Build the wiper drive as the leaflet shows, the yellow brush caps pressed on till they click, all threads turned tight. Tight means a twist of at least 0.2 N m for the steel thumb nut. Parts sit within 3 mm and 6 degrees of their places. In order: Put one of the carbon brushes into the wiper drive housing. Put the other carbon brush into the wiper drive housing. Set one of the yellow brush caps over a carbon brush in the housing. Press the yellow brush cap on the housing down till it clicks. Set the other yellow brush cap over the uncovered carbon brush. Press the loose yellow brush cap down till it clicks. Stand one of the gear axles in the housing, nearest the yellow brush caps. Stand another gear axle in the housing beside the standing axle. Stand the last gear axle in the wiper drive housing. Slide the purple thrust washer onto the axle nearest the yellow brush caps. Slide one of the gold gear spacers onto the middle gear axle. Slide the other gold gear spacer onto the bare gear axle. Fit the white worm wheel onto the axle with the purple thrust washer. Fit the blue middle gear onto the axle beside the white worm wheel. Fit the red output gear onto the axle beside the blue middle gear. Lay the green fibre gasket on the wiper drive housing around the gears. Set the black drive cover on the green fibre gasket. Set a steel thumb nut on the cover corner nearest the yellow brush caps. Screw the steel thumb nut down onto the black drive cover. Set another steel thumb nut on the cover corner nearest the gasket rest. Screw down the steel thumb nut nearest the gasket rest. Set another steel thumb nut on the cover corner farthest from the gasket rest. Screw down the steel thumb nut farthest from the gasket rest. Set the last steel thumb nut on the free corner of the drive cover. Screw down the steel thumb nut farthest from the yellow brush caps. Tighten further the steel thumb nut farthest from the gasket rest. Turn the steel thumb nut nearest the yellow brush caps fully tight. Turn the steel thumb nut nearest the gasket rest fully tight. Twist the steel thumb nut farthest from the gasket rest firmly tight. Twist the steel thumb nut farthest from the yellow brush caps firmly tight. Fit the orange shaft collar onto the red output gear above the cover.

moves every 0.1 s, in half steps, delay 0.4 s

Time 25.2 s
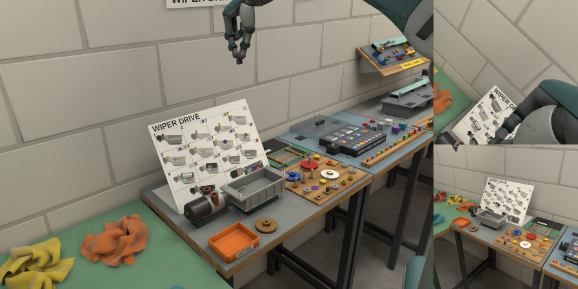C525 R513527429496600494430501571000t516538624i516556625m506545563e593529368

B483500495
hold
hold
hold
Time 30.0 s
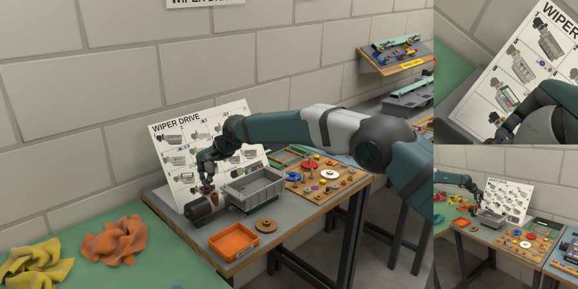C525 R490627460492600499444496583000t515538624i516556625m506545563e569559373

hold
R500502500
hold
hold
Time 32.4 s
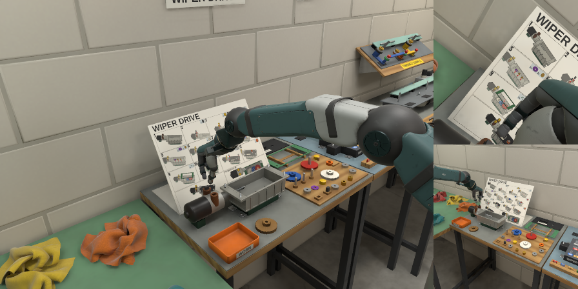C525 R492621457492600499443496582007t515532625i516562626m507544574e571554371

R554530407499492496500
R554530407500492497500
R551530407500492497500
R551530407499490496500
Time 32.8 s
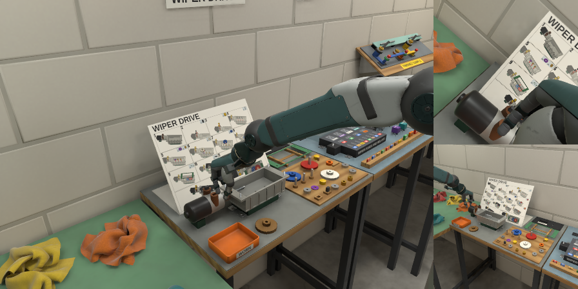C525 R503624438493600500439496579009t515530625i516563626m507544574e579536359

R551530409499490496500
R547528415500490497500
R535522436500494497500
R518510467
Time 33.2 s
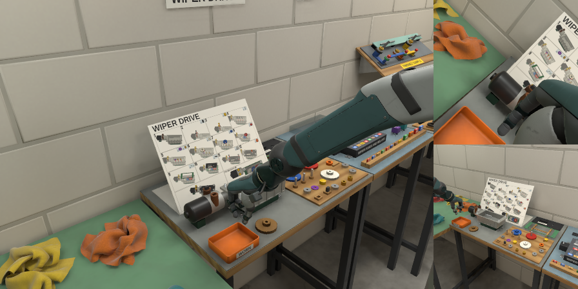C525 R514630419495600501434496575009t515530625i516563626m507544574e586527349

hold
hold
hold
hold
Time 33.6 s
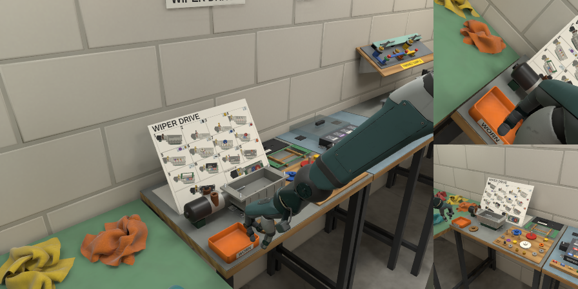C525 R523635403497600502430497571009t515530625i516563626m507544574e591522341

R500500500500500500500 B503500500
B510500498
B521500496
B532500493
B542500492
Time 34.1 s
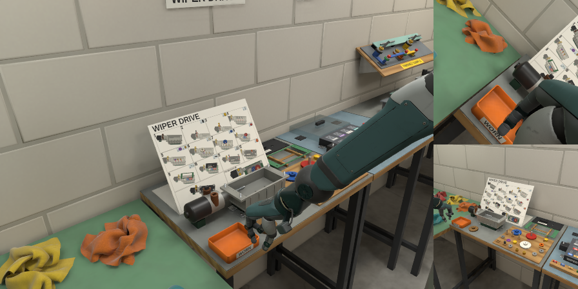C525 R523635403497600501430497571009t515530625i516563626m507544574e591521341

B551500489
B559499488
B564499486
B568499486
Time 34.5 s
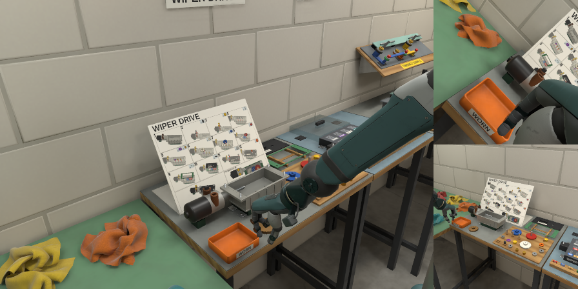C525 R528635410498600502431497572009t515530625i516563626m507544574e596521347

B570499486
B569499485
B567499486
B563499487
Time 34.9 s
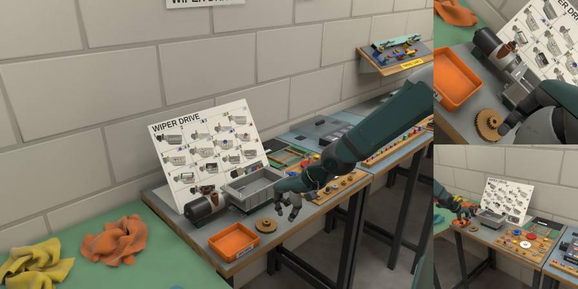C525 R546635432498600502433497575009t515530625i516563626m507544574e612521366

B558499488
B550499489
B542500491
B531500494
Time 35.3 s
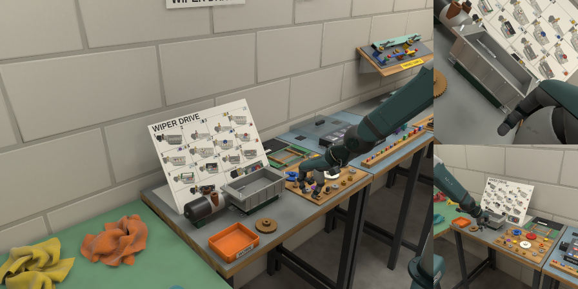C525 R569635458498600502437497577009t515530625i516563626m507544574e632521389

B520500496
B509500497
hold
hold
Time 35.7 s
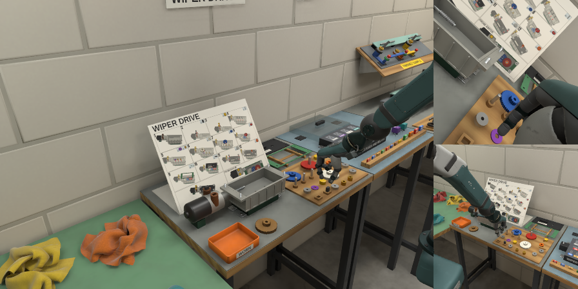C525 R587635477497600502439497579009t515530625i516563626m507544574e647521406

hold
hold
hold
hold
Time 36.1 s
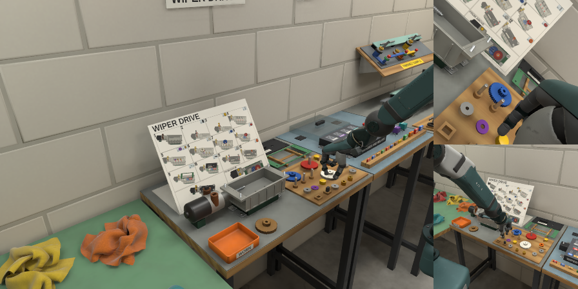C525 R591635481498600502440497580009t515530625i516563626m507544574e651521410

R501520494498506504500
R501538492495512506500
R501532494
R500514497498504501500
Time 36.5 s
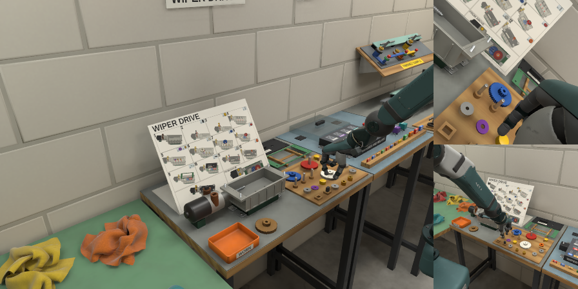C525 R591635481498600502440497580009t515530625i516563626m507544574e651521410

hold
hold
R496512505500500500500
R493526510t500506500i500494500
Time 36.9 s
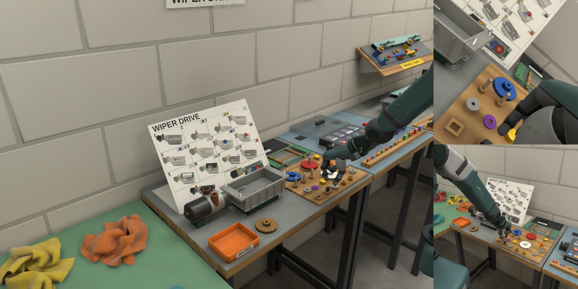C525 R591641480495600499444498583009t515530625i516563626m507544574e649523412

R493534507
R497530502t500506500i501493500
R502518499t500505500i501493500
Rt500505500i501494500
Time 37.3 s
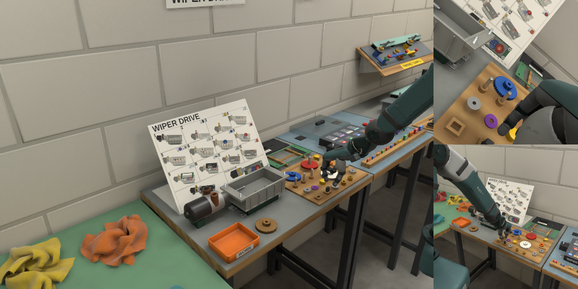C525 R591642480494600499444497583009t515530625i516563626m507544574e649523413

R500502500t500503499i500495498
R500502500t501508497i502491496m500499498
Rt501513495i502487494m500500497
Rm500500497
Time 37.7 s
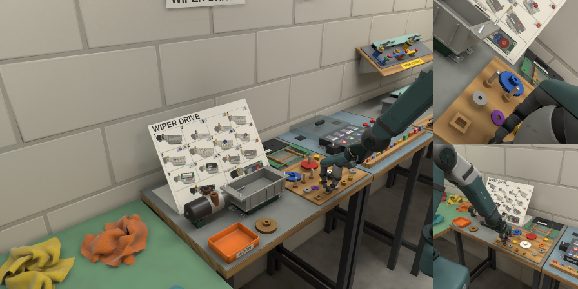C525 R590648481494600499444498583000t515536625i516557627m507544574e646526417

Rt501514495i502486495m500500497
R500492500m500500497e500492500
R500478500m500500497e500478500
R500462500t502513496m500500497e500464500
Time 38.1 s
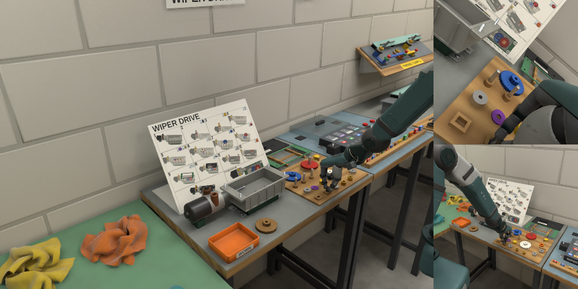C525 R590648481494600499444498583000t515537625i516555626m507544573e645526417

R500452500e503454498
R500446500m500500497e504452495
R500448500e504452495
R502454499m500500497e502456499
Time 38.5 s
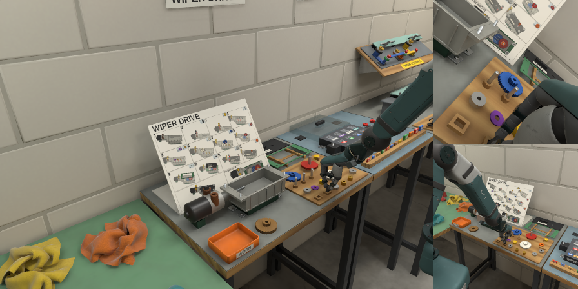C525 R590646481494600499444498583000t515538624i516555626m507544569e646525417

R500458500e500456500
R500456500e500458500
R500458500m500501499e500458500
R502460499e498460501
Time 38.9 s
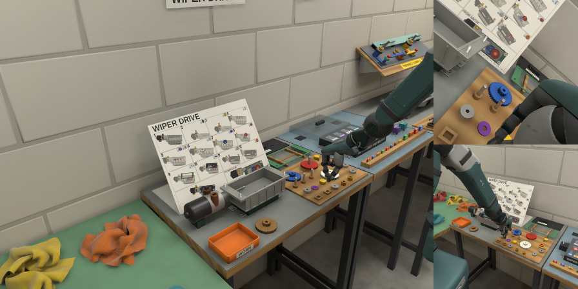C525 R590635481494600499444498583000t515538624i516555626m507544565e646515416

R500460500e498458501
R500460500e498458501
R500468500e495462506
R502484499e495476506
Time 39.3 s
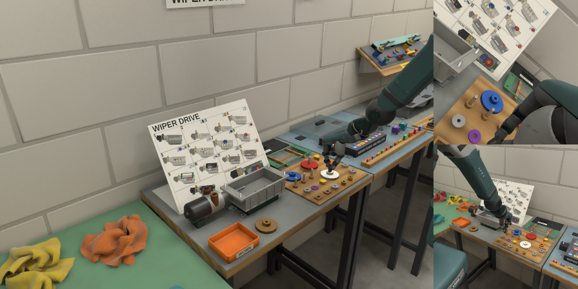C525 R590626481494600499444498583000t515538624i516555626m507544563e646506416

R500496500
hold
hold
hold
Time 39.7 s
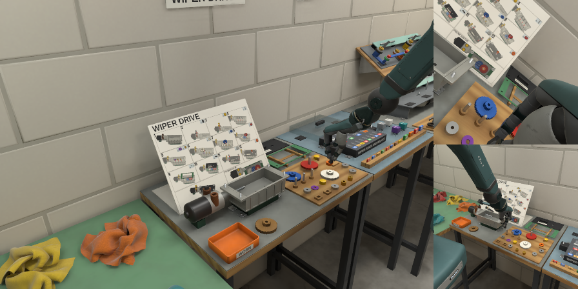C525 R590619481494600499444498583000t515538624i516555626m507545563e646497417

R493482515
R486472535500502500500
R475480567500504500500
R465500592500506500500
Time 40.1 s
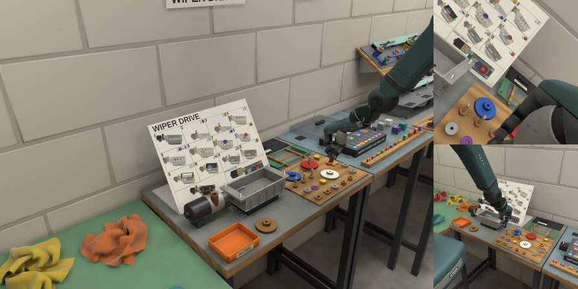C525 R590618481494600499444498583000t515538624i516555626m507545563e645497417

R460512605500506500500
R459516608500506500500
R460516605
R461516607501504502500
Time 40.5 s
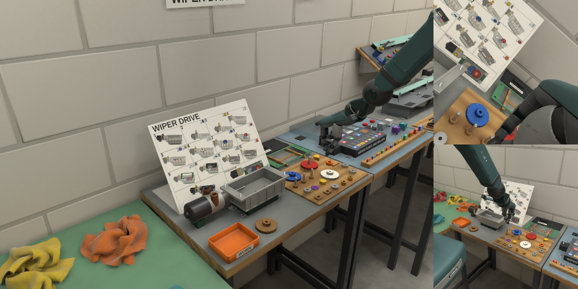C525 R587614488494600499445498584000t515538624i516555626m507545563e645498419

R461516604501504502500
R465514592501504502500
R479508557
hold
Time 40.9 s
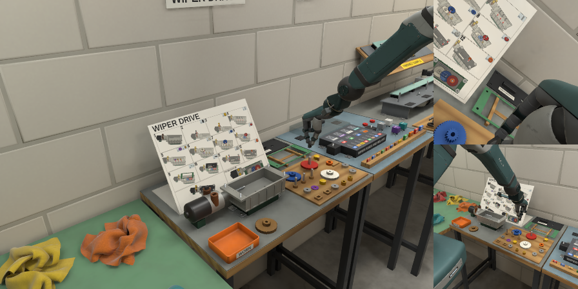C525 R579617510495600498449499586000t515538624i516555626m507545563e638510432

hold
hold
hold
B495500501
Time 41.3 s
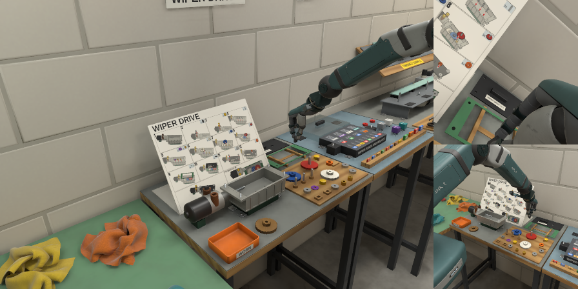C525 R572620528495600498451499587000t515538624i516555626m507545563e634523441

B486500502
B474500503
B464500505
B455500506
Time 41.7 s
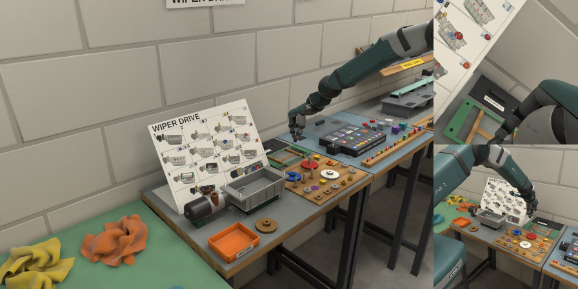C525 R572620528495600499451498587000t515538624i516555626m507545563e634523442

B448500507
B441500508
B435499509
Rt503513495 B431499510
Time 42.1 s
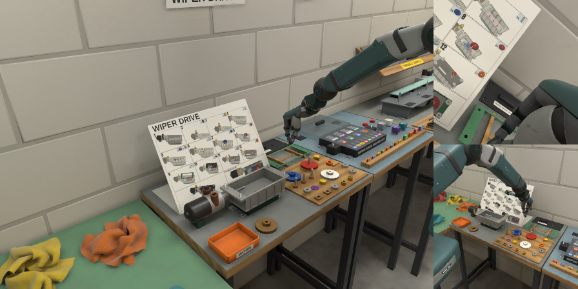C525 R564620520494600499450498587000t515538624i516555626m507545563e627523434

B429499508
B430500507
B431499508
B434499509
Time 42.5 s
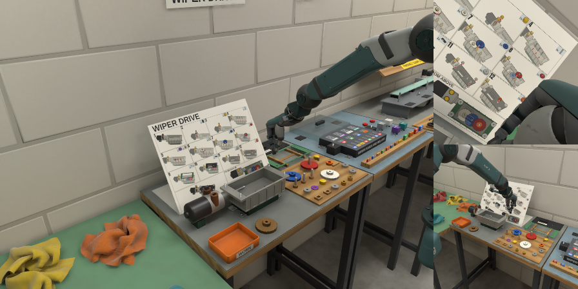C525 R545620501494600499448498586000t515538624i516555626m507545563e609523416

B438499508
B444500505
B451500506
B460500505
